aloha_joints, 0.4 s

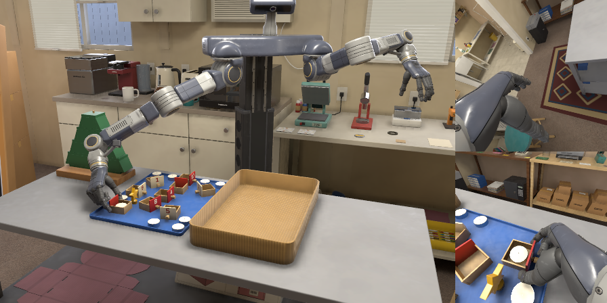R joints 71 72 123 21 -63 -74 -65, 332 -699 26, 32 46 -83, 82 -57 0, 39, tips 15 9 124, 15 84 125, 6 44 74, -10 40 66, -21 39 59. L joints 4 109 79 101 -75 -106 -100, 366 472 336, 0 0 -100, -100 0 0, 96, tips 15 12 123, 21 -106 124, 4 -106 125, -13 -107 122, -28 -104 102. Torso joints 617. Base. Camera 1631 -737 629, -90 31 -32, 32 95 0
[0.062, 1.910, 1.376, 1.761, -1.307, -1.846, -1.750, 1.00, 0.015, 0.012, 0.123, 0.021, -0.106, 0.124, 0.004, -0.106, 0.125, -0.013, -0.107, 0.122, -0.028, -0.104, 0.102, 1.237, 1.261, 2.141, 0.367, -1.108, -1.284, -1.135, 0.41, 0.015, 0.009, 0.124, 0.015, 0.084, 0.125, 0.006, 0.044, 0.074, -0.010, 0.040, 0.066, -0.021, 0.039, 0.059, 0.617, 0.000, 0.000, 0.000]

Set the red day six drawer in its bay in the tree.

[0.062, 1.910, 1.376, 1.761, -1.308, -1.846, -1.750, 1.00, 0.015, 0.012, 0.123, 0.021, -0.106, 0.124, 0.004, -0.106, 0.125, -0.013, -0.107, 0.122, -0.028, -0.104, 0.102, 1.237, 1.261, 2.141, 0.367, -1.108, -1.284, -1.135, 0.18, 0.015, 0.019, 0.124, 0.015, 0.071, 0.125, 0.006, 0.044, 0.074, -0.010, 0.040, 0.066, -0.021, 0.040, 0.059, 0.617, 0.000, 0.000, 0.000]
